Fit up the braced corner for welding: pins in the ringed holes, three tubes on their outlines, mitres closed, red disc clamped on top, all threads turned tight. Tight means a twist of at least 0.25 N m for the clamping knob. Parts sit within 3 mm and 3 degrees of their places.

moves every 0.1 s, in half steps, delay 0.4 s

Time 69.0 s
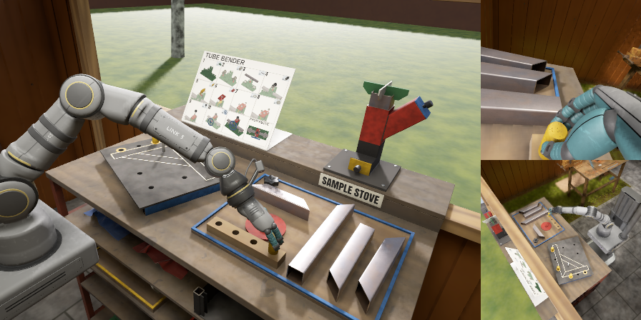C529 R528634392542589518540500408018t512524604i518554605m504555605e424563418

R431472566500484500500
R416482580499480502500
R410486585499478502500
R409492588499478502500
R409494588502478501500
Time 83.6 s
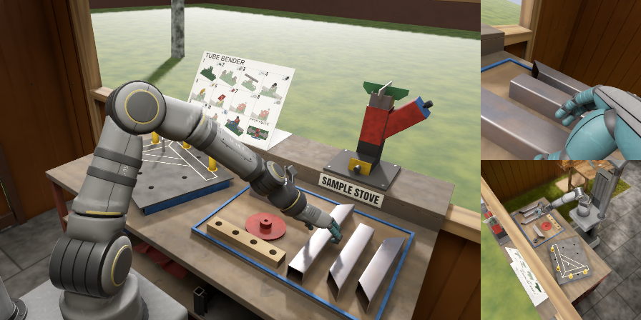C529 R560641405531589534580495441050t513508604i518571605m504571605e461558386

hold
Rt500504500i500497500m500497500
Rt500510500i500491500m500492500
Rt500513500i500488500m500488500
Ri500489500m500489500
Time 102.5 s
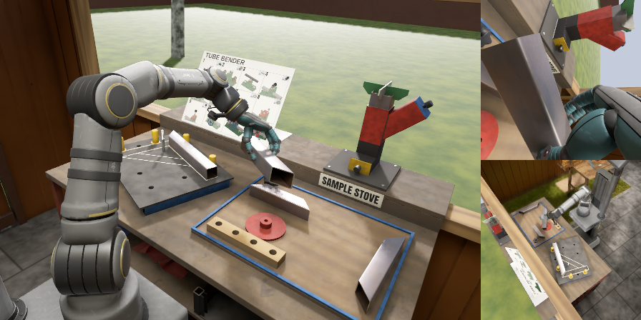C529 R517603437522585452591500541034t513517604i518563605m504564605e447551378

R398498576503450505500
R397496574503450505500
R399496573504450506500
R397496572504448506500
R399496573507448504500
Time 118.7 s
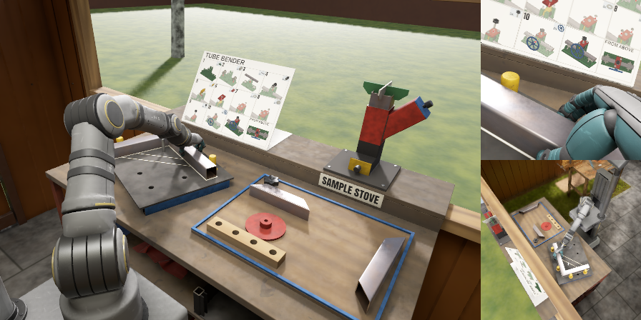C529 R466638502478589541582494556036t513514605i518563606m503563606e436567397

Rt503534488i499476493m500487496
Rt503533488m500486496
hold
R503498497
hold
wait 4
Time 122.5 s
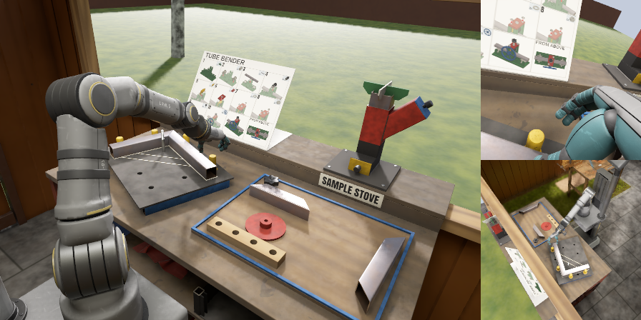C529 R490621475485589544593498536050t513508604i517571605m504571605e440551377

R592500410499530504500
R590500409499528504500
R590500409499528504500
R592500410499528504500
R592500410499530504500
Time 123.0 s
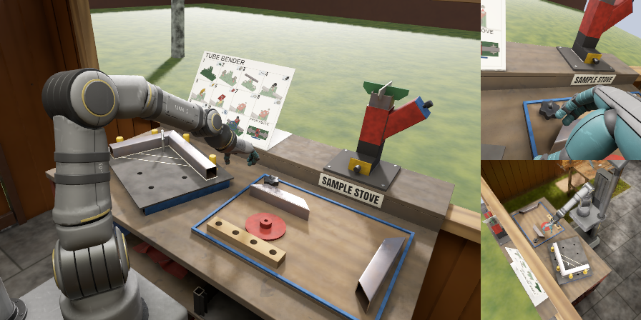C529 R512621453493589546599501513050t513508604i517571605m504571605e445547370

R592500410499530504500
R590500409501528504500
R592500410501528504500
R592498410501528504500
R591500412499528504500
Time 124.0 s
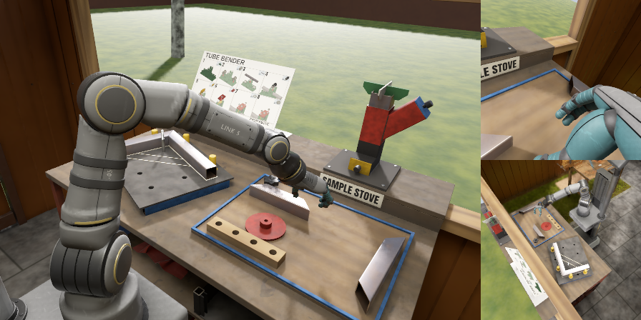C529 R555621410508589545594509467050t513508604i517571605m504571605e459548369

R581548419501526503500
R577552424501524503500
R561544440501518503500
R543532459502514501500
R521516480
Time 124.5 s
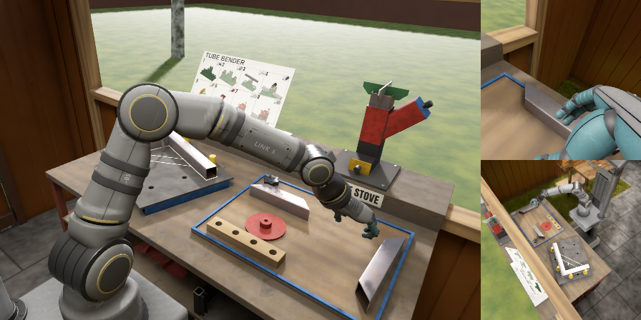C529 R575626389515589544584512447050t513508604i517571605m504571605e474555373

hold
hold
hold
hold
hold
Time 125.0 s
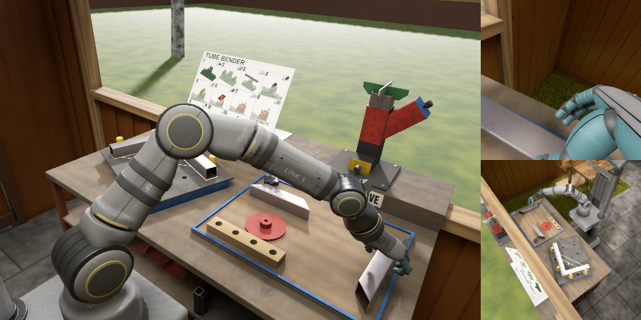C529 R587634378519588543577514438050t513508604i517571605m504571605e483561373

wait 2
R501504503
R502512507497500501500
R505524512
R505532516
R507538517
R509538518
R508532515
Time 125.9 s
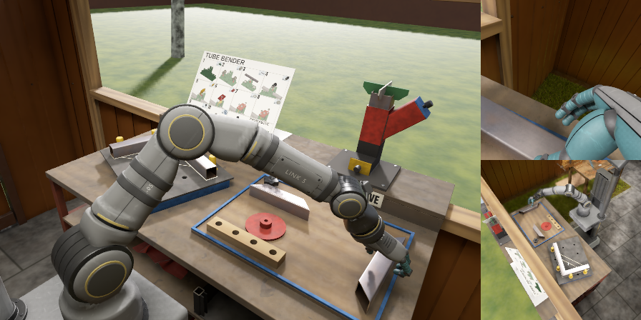C529 R587636378519589542577514437050t513508604i517571605m504571605e484562374

R505522510
R502510507
hold
hold
Rt500503500i500497500m500497500
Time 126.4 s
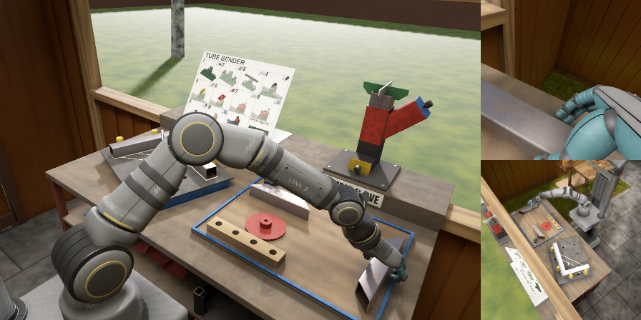C529 R588644382519589542577514437050t513508604i517571605m504571605e487567377

Rt500509500i500491500m500492500
Rt500512500i500488500m500488500
Rt500511500i500489500m500488500
R500500500t500505499i500497499m500499499
Rt501519495i500490497m500497498
Rt503532490i500483495m500493497
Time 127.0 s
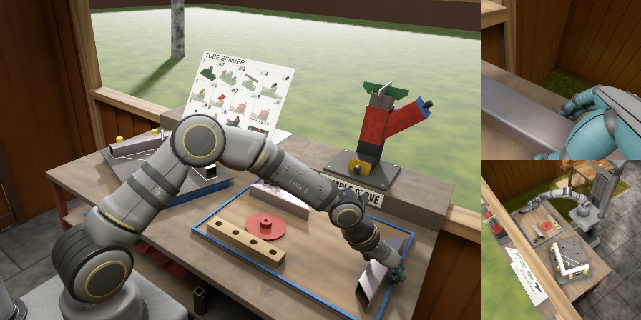C529 R589645383519589542577514437040t513513605i517565605m504566605e487567377

Rt503534488i499480494m500490497
Rt504535487i499477493m500487496
hold
hold
hold
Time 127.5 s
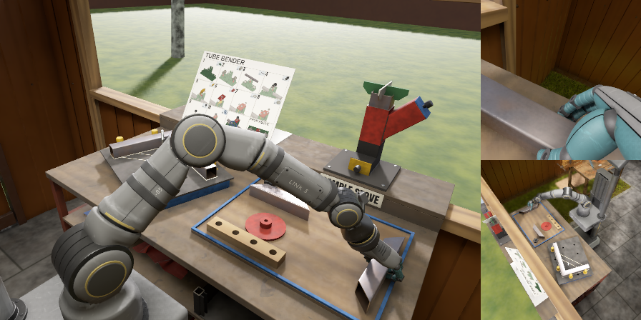C529 R589645383519589542577514437035t512516604i518562605m504564605e487567377

R501488498
R501474498
R502450501
R500428500
R500404500
R499394497
R500404500
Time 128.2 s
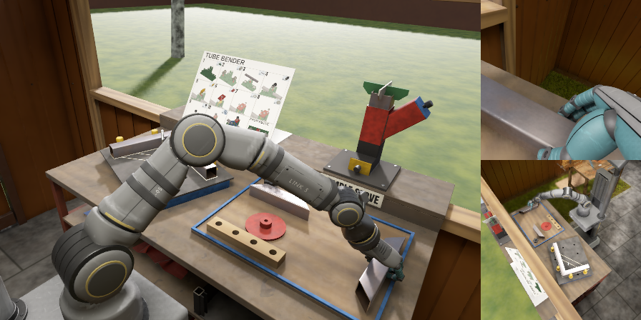C529 R589642383518589542577514437034t512516604i518562605m503564605e486566377

R499428497
R500458500
hold
R500494500
hold
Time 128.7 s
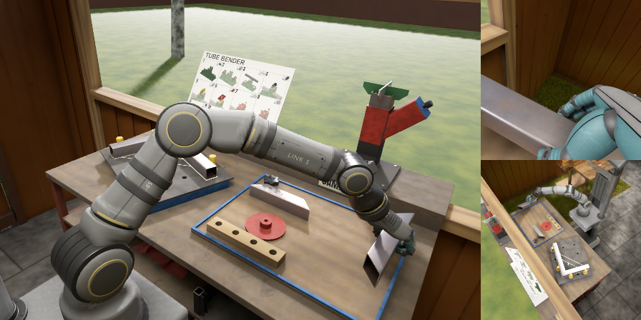C529 R589622382519589542577514437034t512516604i518562605m503564605e481560375

hold
B500502500
B500507500
B500514500
B500521500
B500529500
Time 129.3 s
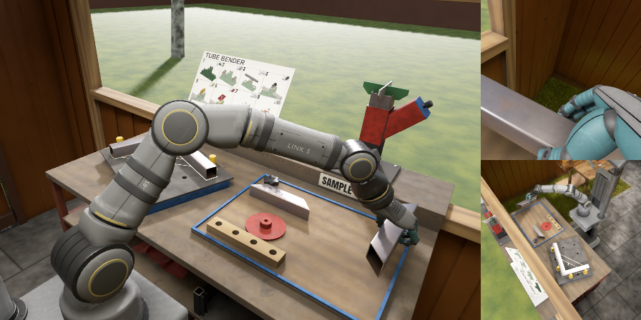C529 R589618383519589542577514437034t512516604i518562605m503564605e481560375

B500536500
B500542500
B500548501
B500554501
B500559500
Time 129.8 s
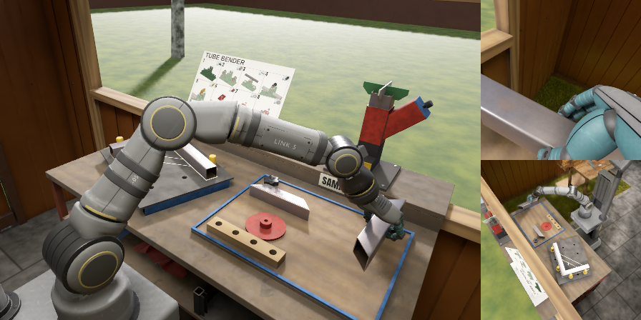C529 R580619389518589542577514437034t512516604i518562605m503564605e470560382

B500563500
B500566500
B500568500
B500571500
B500572501
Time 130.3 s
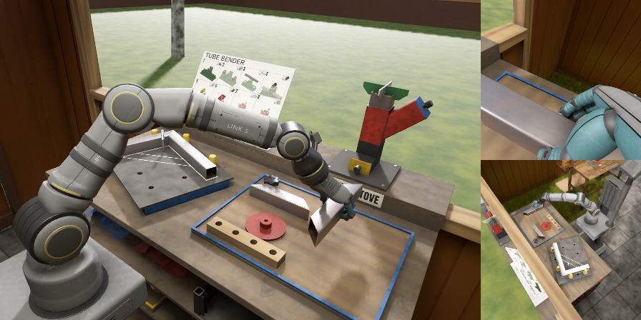C529 R557618406518589542577514437034t512516604i518562605m503564605e447560400

B500573501
B500572500
B500571500
B500569501
B499567501
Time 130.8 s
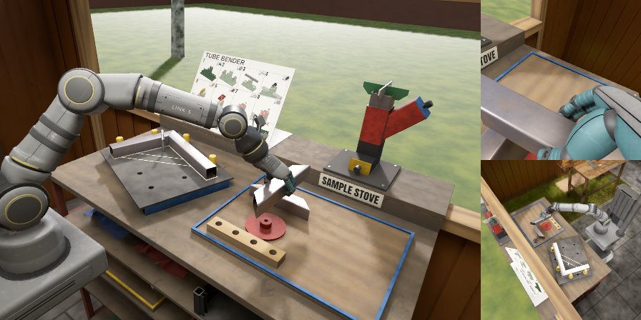C529 R527618429518589542577514438034t512516604i518562605m503564605e416560423

B499563500
B500559500
B500554500
B500549500
B500543500
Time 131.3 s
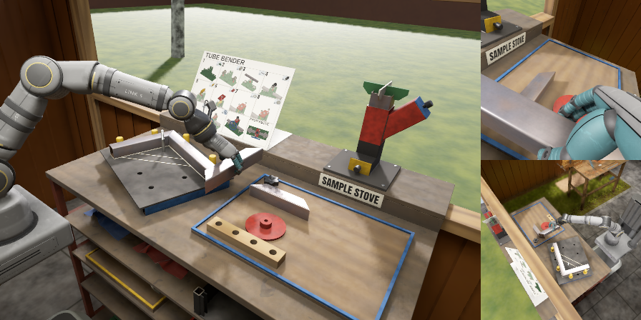C529 R496618451518589542577514438034t512516604i518562605m503564605e386560444

B500536500
B500529500
B500522500
B500515501
B500508500
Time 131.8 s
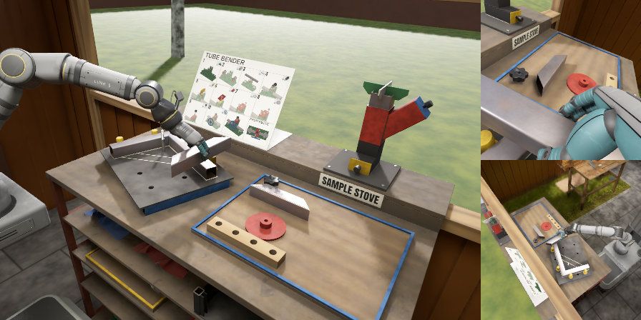C529 R475618467518589542577513438034t512516604i518562605m503564605e366560459

hold
hold
hold
hold
R498494499
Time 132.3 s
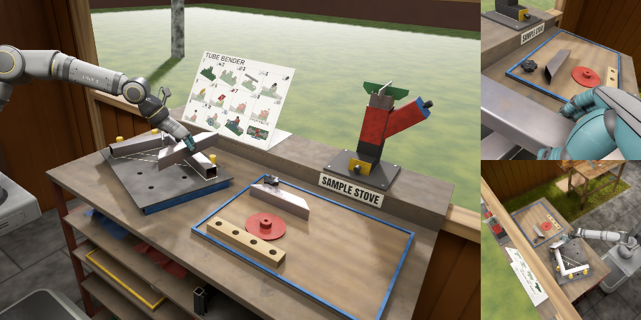C529 R468618472518589542577513438034t512516604i518562605m503564605e360560464

R498478499500504500500
R498456499500506500500
R500422500500512500500
R500394500500516500500
R497380501500520500500
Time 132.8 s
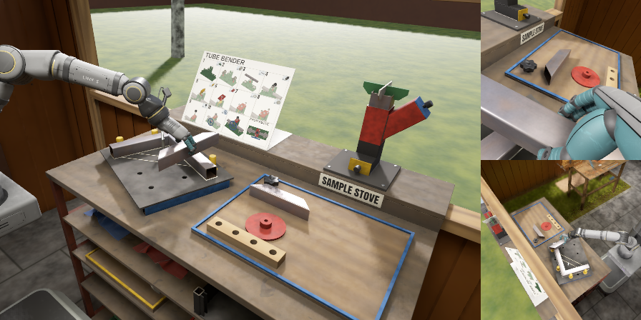C529 R468618472519589542577514437034t512516604i518562605m503564605e360560464

R493382502500524500500
R487408508500532500500
R478438516498542499500
R471470526498550499500
R463488530500556500500
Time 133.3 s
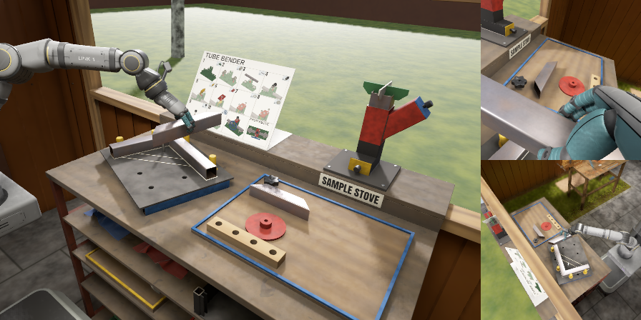C529 R467595472524589539567514427034t512516604i518562605m503564605e359559464

R457498535500558500500
R452500539500558500500
R444500545498558499500
R434500550500556500500
R420500558500552500500
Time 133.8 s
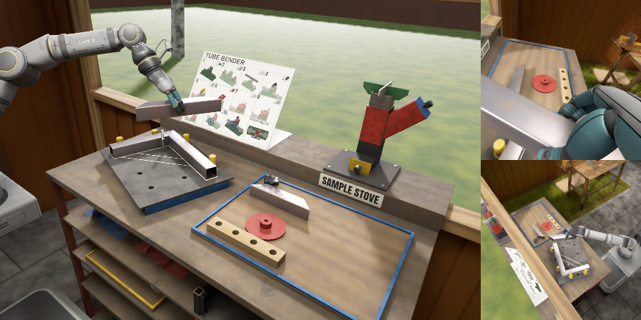C529 R461587478538589527533514407034t512516604i518562605m503564605e358564471

R412504564499546502500
R422524561499532502500
R442550551499520502500
R469584530
R489608515
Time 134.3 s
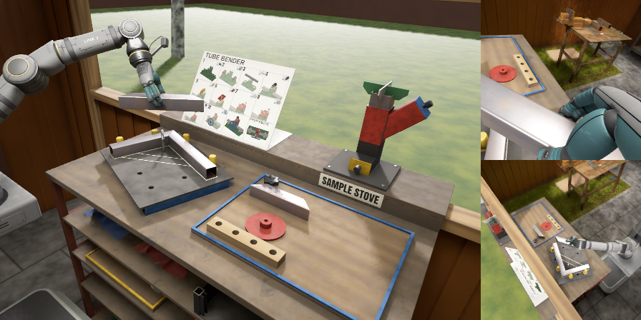C529 R445587490546588508490513401034t512516604i518562605m503564605e358571479

R499622504t505534488e464522533
R500626500e473528531
R501622498
R499616497
R498592499
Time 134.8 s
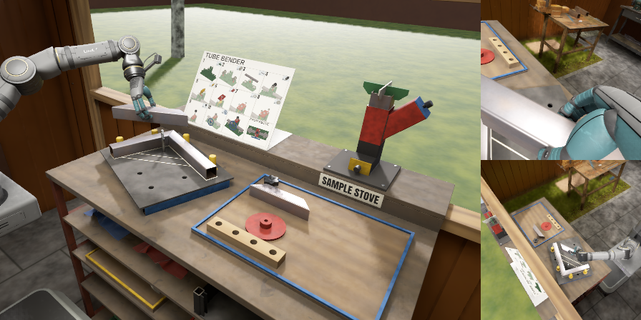C529 R438608497546589503482513403034t513516604i518562605m503564605e349574486

R498562499500502500500
R500530500
R499510497
hold
hold
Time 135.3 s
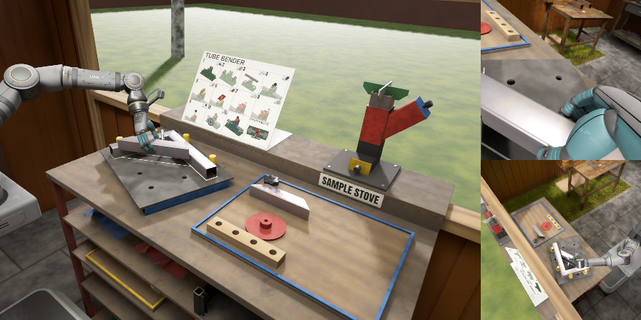C529 R438633497546589503481513403034t513516604i518562605m503564605e347581492

hold
hold
hold
hold
hold
R501498498500496500500
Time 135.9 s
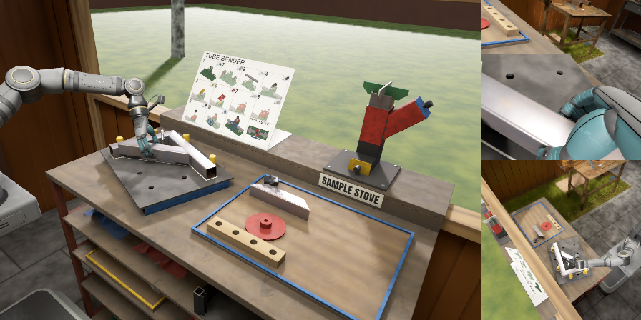C529 R438635497546589503481513403034t513516604i518563605m503564605e347581492

R500502500498494499500
R501508504
R501512509498498499500
R503512511
R503508511
R501504509
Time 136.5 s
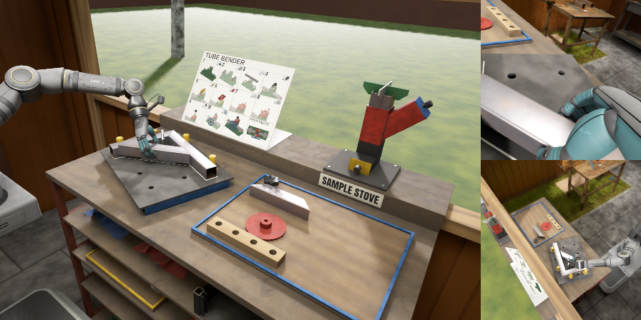C529 R438636497546589503483512402034t513516604i518563605m503564605e346581492

hold
R499498502
hold
hold
Rt503534487
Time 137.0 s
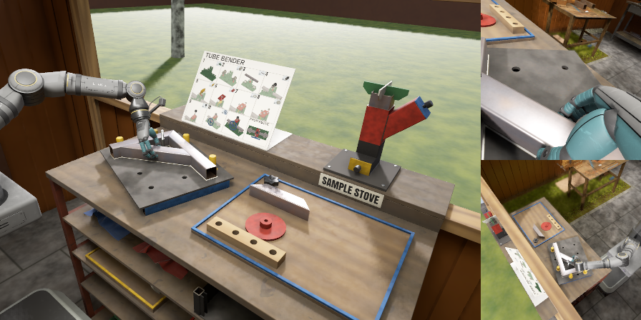C529 R438638500546589503484512402034t513516604i518563605m503564605e348584493

hold
R501498498t501518496i499488498m501493499
Rt501500500i500499500m500499500
Rt500499500i500501500m500501500
R500498500t500499500i500501500m500502500
Rt500499500i500502500m500502500
Rt500498500i500502500m500503500
Rt500494500i500506500m500505500
Rt500496500i500505500m500503500
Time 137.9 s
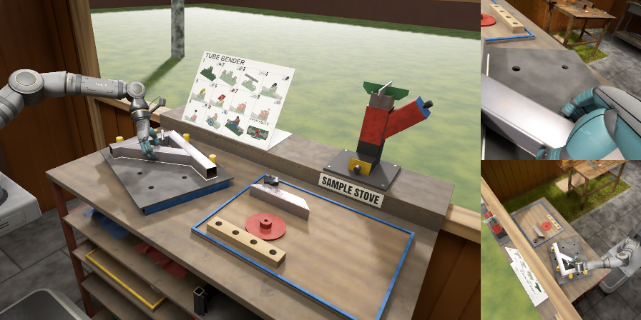C529 R438638500546589503484512402039t513513605i517565605m503565605e348584493

Ri500502500m500501500
Rm500499500
Rt500501500
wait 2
R496488499
R488476498
R480456498
R473444498
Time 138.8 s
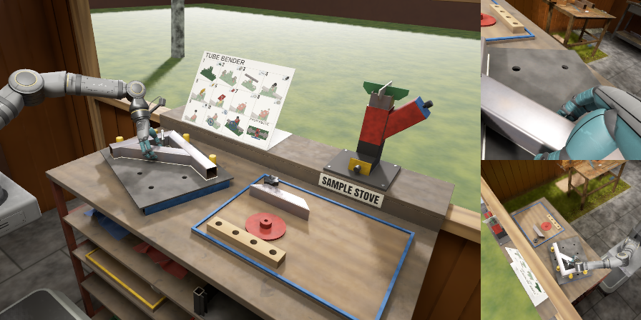C529 R438638500546589503484512402047t513510605i517569605m503569605e348584493

R478446497
R484456497
R494474498
R498488499
hold
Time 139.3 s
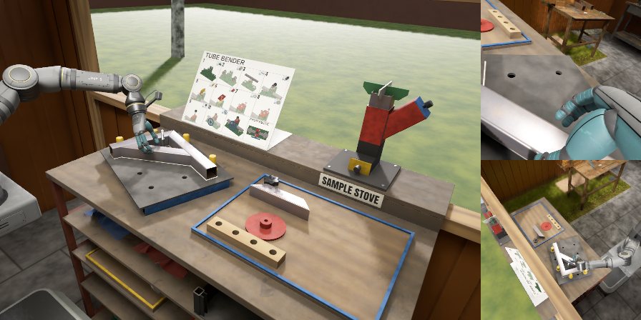C529 R434630500546589503484512402047t513510605i517569605m503569605e343578491

hold
hold
hold
hold
R502500501
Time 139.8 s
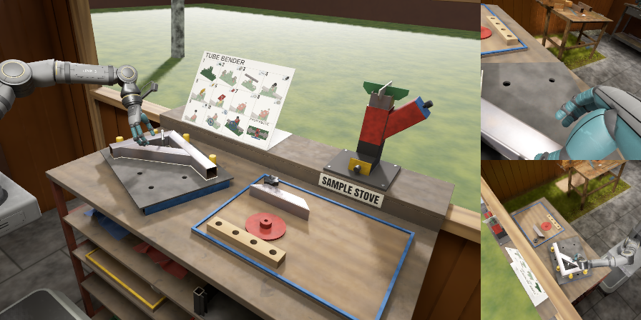C529 R433625500546589503484512402047t513510605i517569605m503569605e342577491

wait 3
B500497500
R501500498 B500489500
B500478500
B500466500
B500456500
B500447499
B500441499
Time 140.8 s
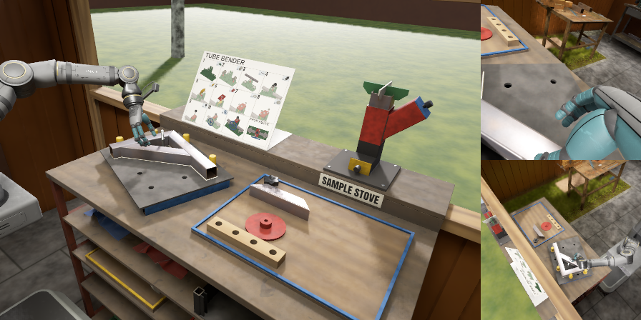C529 R436625497546589503484512402047t513510605i517569605m503569605e346577488

B500436500
B501434500
B501434500
R502500501 B500437500
B500441500
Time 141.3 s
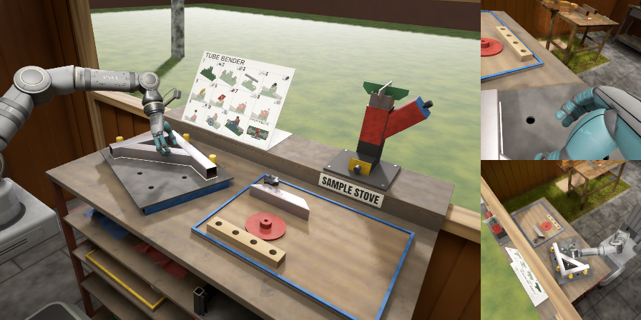C529 R460625480546589503483512402047t513510605i517569605m503569605e369577471

B500448499
B500457499
B500467500
B500478500
B500490500
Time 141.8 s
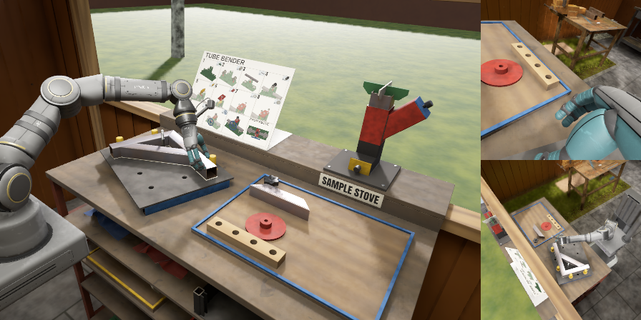C529 R487625460546589503483512402047t513510605i517569605m503569605e396577452

hold
hold
hold
hold
R510498488499492502500t500501500i500499500m500499500
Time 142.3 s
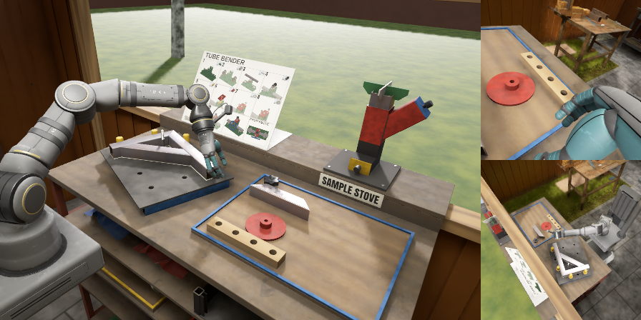C529 R495625454546589503483512402047t513510605i517569605m503569605e404577446

R521494475497482503500t500503500i500498500
R539490451496466505500t500508499i500495499m500497499
R557488434494450506500t499500500i500499500m500499500
R571490418492438506500t500498500
R577498409490432505500
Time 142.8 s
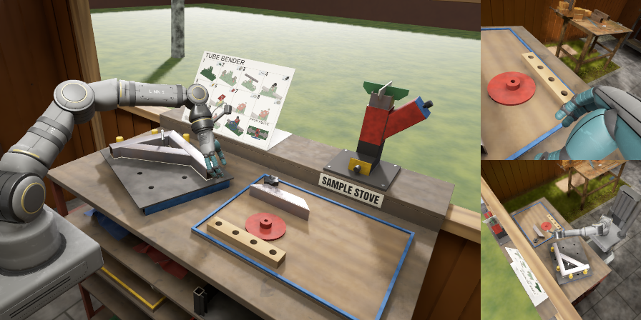C529 R496625452545589505488511401045t513511605i517569605m503568605e404576445

R575516409490432505500
R574536412490434505500
R567552421489440503500
R560558431491448501500
R544548449494462500500
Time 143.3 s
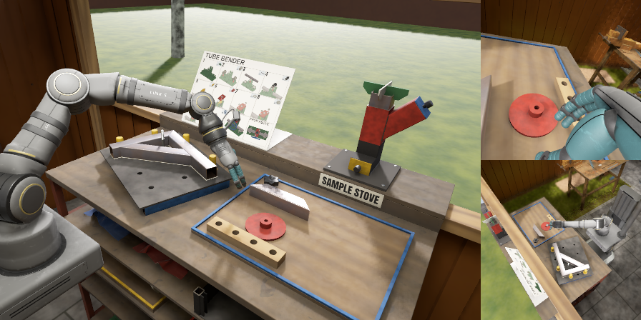C529 R511624434535592518535505406044t513511605i517567605m503567605e408566436

R530534465496474499500
R514518481
hold
R503500499500498500500
hold
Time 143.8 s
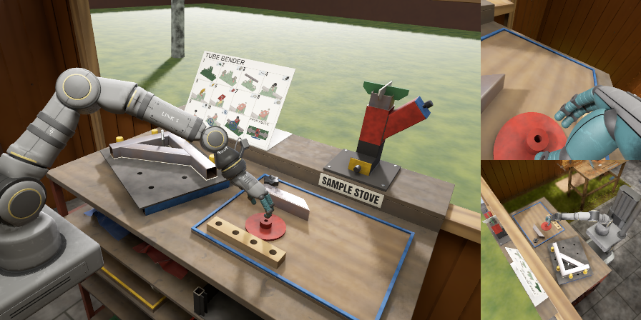C529 R523636420525594523567500426044t513511605i517568605m503567605e419564426

hold
hold
R499504502
R501510504
R504522506
